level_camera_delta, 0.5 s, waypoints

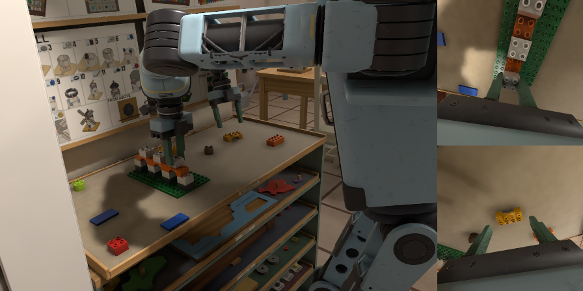R 21 431 1261, 18 94 -30, 86 0 51, 79. L -138 408 905, 0 100 -5, 65 4 76, 31. Base. Camera 1305, -2 38 92, 100 5 0

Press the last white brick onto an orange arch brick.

R499499500500500500500 L499514496505500500469 B500500500
